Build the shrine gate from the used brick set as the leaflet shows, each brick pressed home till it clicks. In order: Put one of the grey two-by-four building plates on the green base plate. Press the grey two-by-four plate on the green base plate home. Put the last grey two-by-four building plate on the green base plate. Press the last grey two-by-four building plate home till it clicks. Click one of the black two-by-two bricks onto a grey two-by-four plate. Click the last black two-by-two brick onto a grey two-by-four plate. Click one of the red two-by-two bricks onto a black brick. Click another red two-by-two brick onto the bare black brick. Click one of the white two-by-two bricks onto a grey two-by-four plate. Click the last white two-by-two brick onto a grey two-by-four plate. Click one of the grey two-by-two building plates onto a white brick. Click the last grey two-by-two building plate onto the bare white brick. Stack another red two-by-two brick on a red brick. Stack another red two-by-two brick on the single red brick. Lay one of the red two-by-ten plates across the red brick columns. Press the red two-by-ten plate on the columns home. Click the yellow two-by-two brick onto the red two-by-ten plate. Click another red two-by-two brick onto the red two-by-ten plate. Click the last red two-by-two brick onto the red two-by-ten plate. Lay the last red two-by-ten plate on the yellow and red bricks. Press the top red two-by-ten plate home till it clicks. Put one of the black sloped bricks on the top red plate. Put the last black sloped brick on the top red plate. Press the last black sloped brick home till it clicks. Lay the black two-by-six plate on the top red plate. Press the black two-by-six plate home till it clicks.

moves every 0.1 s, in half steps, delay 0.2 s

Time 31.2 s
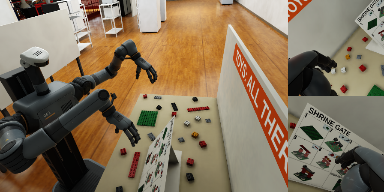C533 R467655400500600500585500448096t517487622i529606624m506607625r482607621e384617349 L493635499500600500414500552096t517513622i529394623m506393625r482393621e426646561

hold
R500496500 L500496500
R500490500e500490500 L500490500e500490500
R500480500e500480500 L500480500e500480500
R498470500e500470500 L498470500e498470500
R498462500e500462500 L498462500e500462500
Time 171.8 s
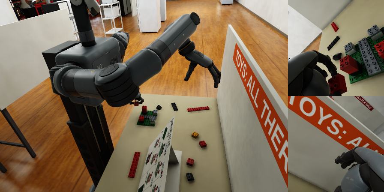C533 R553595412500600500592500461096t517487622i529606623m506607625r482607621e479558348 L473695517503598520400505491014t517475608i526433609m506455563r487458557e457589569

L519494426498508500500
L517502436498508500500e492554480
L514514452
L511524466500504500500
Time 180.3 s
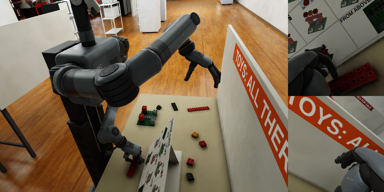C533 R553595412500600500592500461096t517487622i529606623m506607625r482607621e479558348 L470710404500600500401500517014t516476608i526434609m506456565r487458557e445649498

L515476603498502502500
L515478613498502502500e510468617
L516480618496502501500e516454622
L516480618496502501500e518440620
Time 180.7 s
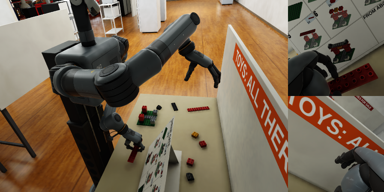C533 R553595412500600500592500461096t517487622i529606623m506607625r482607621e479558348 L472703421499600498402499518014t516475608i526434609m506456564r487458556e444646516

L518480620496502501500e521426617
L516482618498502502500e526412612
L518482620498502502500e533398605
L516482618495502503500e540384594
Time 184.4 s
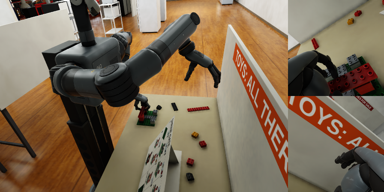C533 R553595412500600500592500461096t517487622i529606623m506607625r482607621e479558348 L483698501500600493400501509014t517475608i526434610m506455563r486457556e463588569

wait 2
L500500500t501497499i499504498
L500496500t500500501i500501500
L500488500t500501500i500499500
L500480500500502500500t500502500i500498500
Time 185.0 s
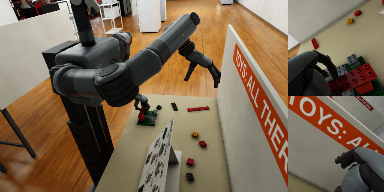C533 R553595412500600500592500461096t517487622i529606623m506607625r482607621e479558348 L483698501500600493400501509014t517475608i526434610m506455563r486457556e463588569

L500486500500514500500t500503500i500495500m500500501r500500501
L500494500502528498500t501496499i500504499m500501512r500503510
L500500500502534498500t501494499
L500500498502536498500
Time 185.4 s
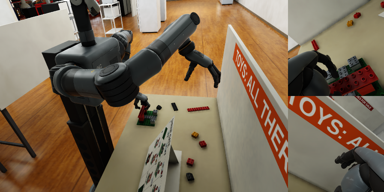C533 R553595412500600500592500461096t517487622i529606623m506607625r482607621e479558348 L483695501500600493401501513017t517477608i526432610m506455563r486457557e465585570

L502500498502536498500t500497500i500505500
L500500500502534500500i500505500
L500500500502534500500i500505500
L502500498500534498500t500498500i500505500
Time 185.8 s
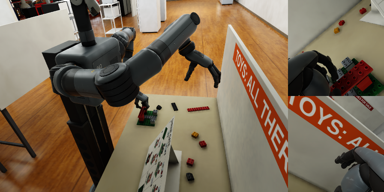C533 R553595412500600500592500461096t517487622i529606623m506607625r482607621e479558348 L483695501500600496408502539008t518471607i525438609m506456575r487460566e471580569

L502500498500536498500t500497500i500505500
L500498498502536500500t500496500i500505500
L500498498502534500500t500496500i500505500
L498500498502534498500t500496500i500504500
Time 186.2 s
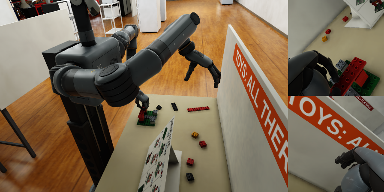C533 R553595412500600500592500461096t517487622i529606623m506607625r482607621e479558348 L483695501500600497421502561003t518469608i525444609m506456575r487460566e476576568

L498500498502534498500t500496500
L500500498502532500500t500496500
L502504500502520500500t500495500
L500508500t500495500
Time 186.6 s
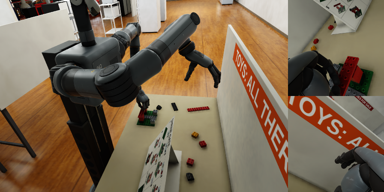C533 R553595412500600500592500461096t517487622i529606623m506607625r482607621e479558348 L483695501500600499439501579000t518464608i524449609m506456575r487460566e480573567

L498510500t500498500
L498512502t500498498i500503498m500500499r500500499
L497514504t501496497i500505497m500500497r500499498
L497520505t502490495i499510494r500500497
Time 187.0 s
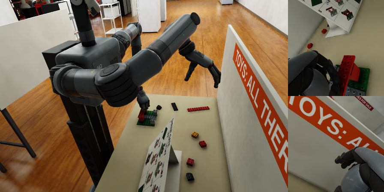C533 R553595412500600500592500461096t517487622i529606623m506607625r482607621e479558348 L484696500500600500446500584000t517461608i524449609m506456575r487460566e481574567

L497522505t503485492i499514491m500500497r500500497
L496524507m500500497r500500497
Lm500500497r500500497
Lt504487494i499512493m500500497r500500497
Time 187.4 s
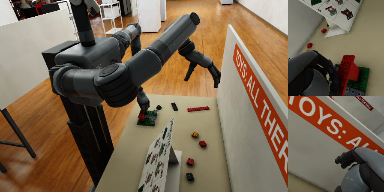C533 R553595411500600500592500461096t517487622i529606623m506607625r482607621e479558348 L484698500500600500446500584000t516459605i524451607m506456572r487460563e480576567

Lt505488495m500500497r500500497
Lm500500497r500499497
L494516509m500500497
L497506505m500500497
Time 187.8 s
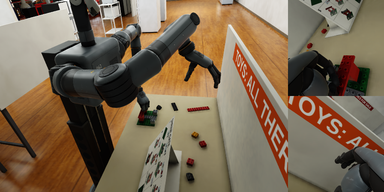C533 R553595411500600500592500461096t517487622i529606623m506607625r482607621e479558348 L484698500500600499446501584000t514457604i524452606m506456568r487460560e480576567

L500492500t505490496i499510495m500500497r500499498
L502480498t504495498i500505497m500500497r500499498
L501470496t503498499i500502498
L501468496t502505500i501494500m500500502r500501501
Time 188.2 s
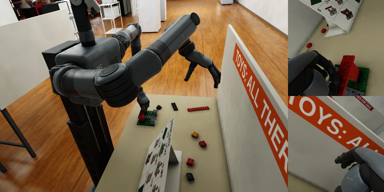C533 R553595412500600500592500461096t517487622i529606623m506607625r482607621e479558348 L484698500500600500446500584000t515458605i524452607m506456564r487458557e480575567

L508468493t500515502i502481502m500501508r500501505
L526474483500498500500t499521501i502473502r500501507
L547484471500496500500t500520502i502478501m500500509r500501506
L566498457498492500500m500499506r500500506
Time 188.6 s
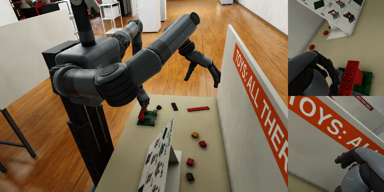C533 R553595412500600500592500461096t517487622i529606623m506607625r482607621e479558348 L484691499500600500446500584000t516464606i525445608m506457565r487459558e483569566

L578508449500490500500t501506500i500497500r500500504
L590514441500486500500t501502499r500500503e501570504
L595516436500484500500e516580493
L600518433500484498500e530582484
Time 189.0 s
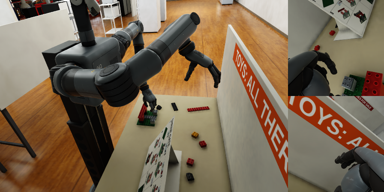C533 R553595412500600500592500461096t517487622i529606623m506607625r482607621e479558348 L498690491500600500442500581027t516483608i527423609m506456574r487459566e483573566

L600518433500482498500t501499500i500501499e542578474
L600518433500482500500
L600518433500482500500i500501500
L595516436500482498500
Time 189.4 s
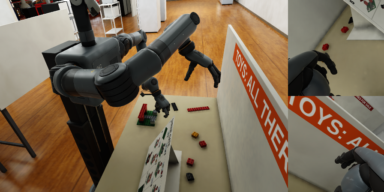C533 R553595412500600500592500461096t517487622i529606623m506607625r482607621e479558348 L519694477500600500432500574027t517484607i527424609m506456575r487460567e489589563

L590516441500484498500
L580514447500486500500
L574512450500488500500e541536451
L564512456500490498500e538528453
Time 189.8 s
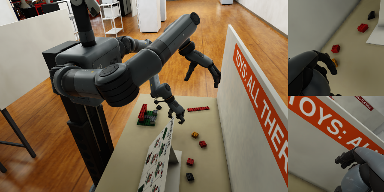C533 R553595412500600500592500461096t517487622i529606623m506607625r482607621e479558348 L540698463500600500424500565026t517483607i527424609m506456575r487460567e500604554

L557512463500492498500e529526457
L545514471
L537514477500496500500
L524518484
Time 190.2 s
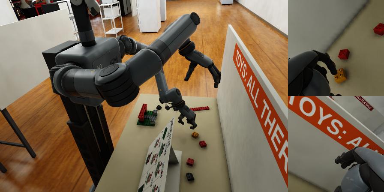C533 R553595412500600500592500461096t517487622i529606623m506607625r482607621e479558348 L554700453500600500419500559026t517483607i527424609m506456575r487460567e508610544

L512518492
L505512497
hold
hold
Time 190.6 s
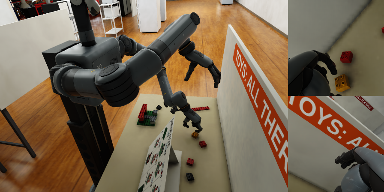C533 R553595412500600500592500461096t517487622i529606623m506607625r482607621e479558348 L560704450499600500418499557026t517483607i527424609m506456575r487460567e510614538

hold
L507506495
L516512491500498498500
L521520488
L520526490500498500500
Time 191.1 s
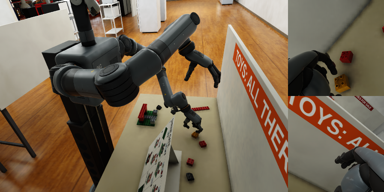C533 R553595412500600500592500461096t517487622i529606623m506607625r482607621e479558348 L560705449500600500418500557026t517483607i527424609m506456575r487460567e510615537

L511528494
L503526496t500497500i500503500
L500522500t500495500i500505500
L500516502i500505500
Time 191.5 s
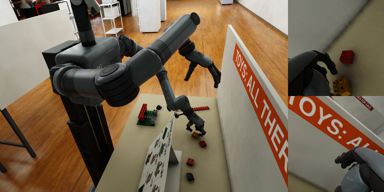C533 R553595412500600500592500461096t517487622i529606623m506607625r482607621e479558348 L564710447500600500417500556026t517483607i527424609m506456575r487460567e511619533

L500508500t500497500i500505500
Lt500498500i500505500
Lt500498500i500505500
Lt500499500i500501500
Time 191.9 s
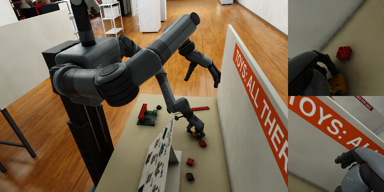C533 R553595412500600500592500461096t517487622i529606623m506607625r482607621e479558348 L564714447500600500417500556019t518478607i526430609m506456575r487460567e510621531

L500500500t500496499i499505498m500500499r500500499
Lt501490497i499510495m500500497r500500497
L500498500t502486495i499515492
L500484500m500500497r500500497
L498468502t502484495i499516492m500500497r500500497
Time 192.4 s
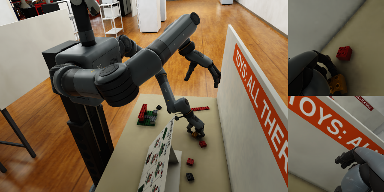C533 R553595412500600500592500461096t517487622i529606623m506607625r482607621e479558348 L564714447500600500417500556015t517476607i526434609m506456574r487460566e510621531

L486456507500498500500m500500497r500500497
L474452519500494500500m500500497r500500497e497468536
L450458533500490500500m500500497r500500497e482470547
L431468547500488500500e464476556
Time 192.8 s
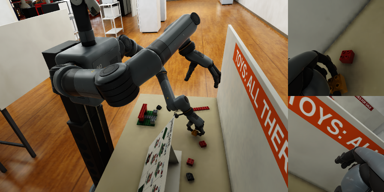C533 R553595412500600500592500461096t517487622i529606623m506607625r482607621e479558348 L563708448500600500417500556014t517475607i526434609m506456570r487460562e510618535

L414478558500484500500m500500497r500499498e450480561
L405484564500480500500e445476560
L400484567500478502500
L400484567500478502500i499517492m500499498r500499498
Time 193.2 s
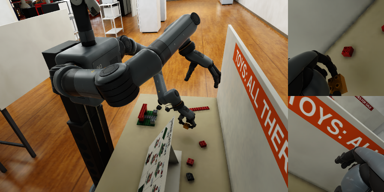C533 R553595412500600500592500461096t517487622i529606623m506607625r482607621e479558348 L550701457500600500412500548014t516475608i526434609m506456566r487459559e503612546

L400484567500476500500
L400484567502474500500
L400484569502474502500e451456537
L400486567500476502500e457452532
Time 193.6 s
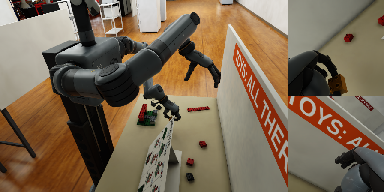C533 R553595412500600500592500461096t517487622i529606623m506607625r482607621e479558348 L529697471500600499405501532014t516475608i526434609m506455564r487458557e490606558

L405486564500478500500e460454526
L412488559500480500500e467456522
L419488555500484500500
L426490550502486502500
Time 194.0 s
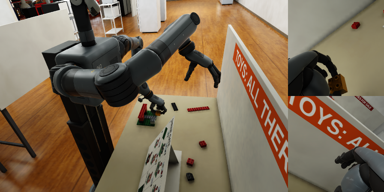C533 R553595412500600500592500461096t517487622i529606623m506607625r482607621e479558348 L508693485500600499401500515014t516475608i526434609m506455563r486458556e480596565

L436492544502488502500
L445494538500490500500
L453500531500494500500
L462504525500496500500
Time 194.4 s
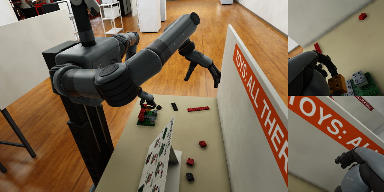C533 R553595412500600500592500461096t517487622i529606623m506607625r482607621e479558348 L492691496500600499400500504014t516475608i526434609m506455563r486458556e475588568

L476510517
L486514509500498500500
L493512503
hold
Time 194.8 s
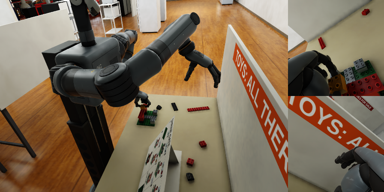C533 R553595412500600500592500461096t517487622i529606623m506607625r482607621e479558348 L484691501500600498400500501014t516475608i526434609m506455563r486458556e472585569

hold
hold
L500504500500506498500
L500510498499510496500
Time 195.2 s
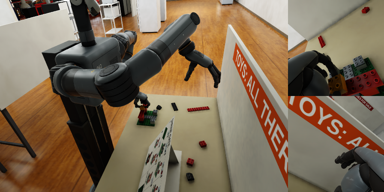C533 R553595412500600500592500461096t517487622i529606623m506607625r482607621e479558348 L483693502500600499400500500014t516475608i526434609m506455563r486458556e471587569

L500510500
L500506500
L500506500500502500500t504485494r500499500
L500510500
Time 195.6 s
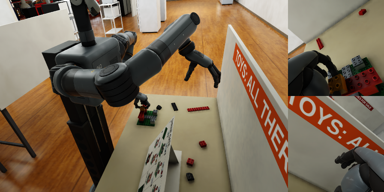C533 R553595412500600500592500461096t517487622i529606623m506607625r482607621e479558348 L483694502502600498400502505014t516475608i526434609m506455563r486458556e471587569

L498512500
L498514502
L497520504
L497524504
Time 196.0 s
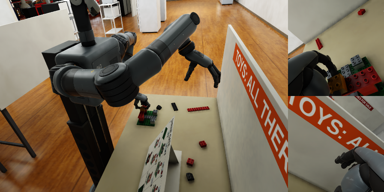C533 R553595412500600500592500461096t517487622i529606623m506607625r482607621e479558348 L483695501502600498400503506014t517475607i526433609m506455563r486457556e471588568

Lt502485495
L499520504
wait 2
L500508502500500500500
L500498502
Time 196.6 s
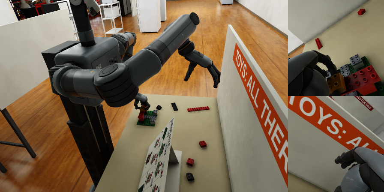C533 R553595412500600500592500461096t517487622i529606623m506607625r482607621e479558348 L483696501503600497400503506015t517475606i526433608m506455563r486457556e471589568

L500494500
L500494500
hold
hold
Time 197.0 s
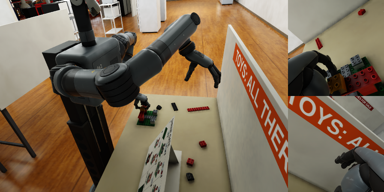C533 R553595412500600500592500461096t517487622i529606623m506607625r482607621e479558348 L483696501502600497400502506014t516475607i526434609m506455563r486457556e471588569

L500498500
hold
hold
hold
L498500500
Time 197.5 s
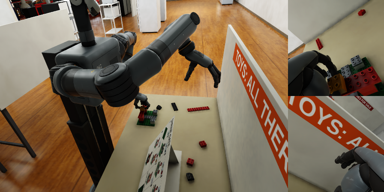C533 R553595412500600500592500461096t517487622i529606623m506607625r482607621e479558348 L483695501503600497400503506014t516475608i526434609m506455563r486457556e471588569

hold
L500502500
L500506500
L500508500
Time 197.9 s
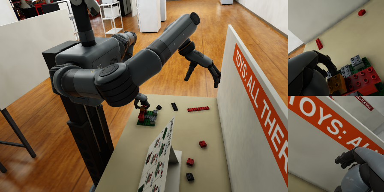C533 R553595412500600500592500461096t517487622i529606623m506607625r482607621e479558348 L483695501503600497400503506014t516475608i526434609m506455563r486457556e471588569

L500510500
L500514502
L500518502
L499518504
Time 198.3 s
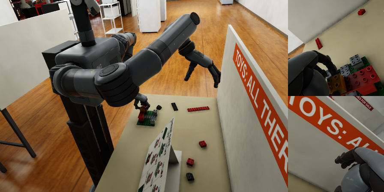C533 R553595412500600500592500461096t517487622i529606623m506607625r482607621e479558348 L483696501503600497400503506014t516475607i526434609m506455563r486457556e470589568

L499518504
hold
hold
L500508502
L502500502t503489497i499513495
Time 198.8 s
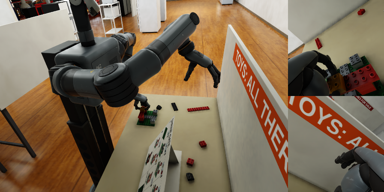C533 R553595412500600500592500461096t517487622i529606623m506607625r482607621e479558348 L483697501503600497400503506014t515475606i526433609m506455563r486457556e470590568

L502498500t501496499i500505498
L500496500t500500499i500499500
Lt500502500
L500494500t500503499i500498499
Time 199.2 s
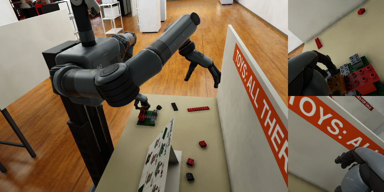C533 R553595412500600500592500461096t517487622i529606623m506607625r482607621e479558348 L483697501502600497400503506014t516475607i526433609m506455563r486457556e470589568

L500480500t500503499i500498499
L503466496t500506501i501494500m500500502r500501502
L517460485500506500500t501505501i501494500m500501505r500501505e525470499
L537460469502512500500m500500506r500501505e534478495
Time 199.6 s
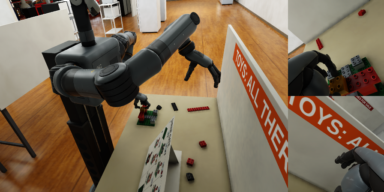C533 R553595412500600500592500461096t517487622i529606623m506607625r482607621e479558348 L483694501502600497400503506019t515478606i526430609m506455563r486457556e471588569

L559478451504518499500m500500506r500501505
L577498436504526499500t501500500m500500506r500501505
L591512425504532499500t501500500m500501505r500501504
L596516422507536497500r500501503
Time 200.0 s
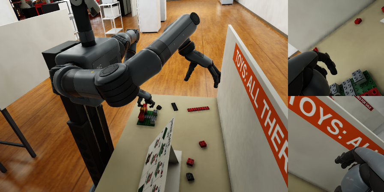C533 R553595412500600500592500461096t517487622i529606623m506607625r482607621e479558348 L493688494503600499401503516026t516483607i527425609m506455570r487459562e476584568

L599516418507540495500e545560473
L599516418507542495500e556554465
L599516416507544495500e562550460
L599516416508546493500e565544454
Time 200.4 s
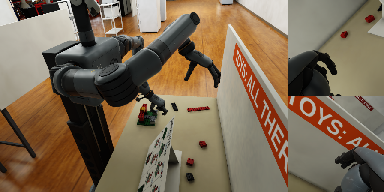C533 R553595412500600500592500461096t517487622i529606623m506607625r482607621e479558348 L514691477505600503409503542026t517483607i527425609m506456574r487460566e483596564

L598516420506544493500e568536447
L598516420506544493500e569528445
L596516422504542493500e570522439
L591514425504538493500
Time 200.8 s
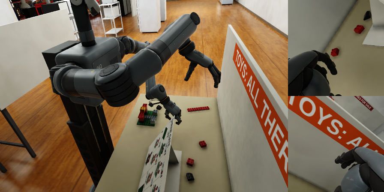C533 R553595412500600500592500461096t517487622i529606623m506607625r482607621e479558348 L535695459511599506428503569026t517483607i527425609m506456574r487460566e497606554

L584514432504532493500
L576512438501526494500
L564512448501522496500
L556510455501518496500
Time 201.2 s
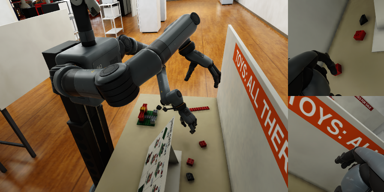C533 R553595412500600500592500461096t517487622i529606623m506607625r482607621e479558348 L555698444517598506449504586026t517483607i527425609m506456574r487460566e512610540

L547512463501514496500
L539516471500510498500
L524518481
L513518488
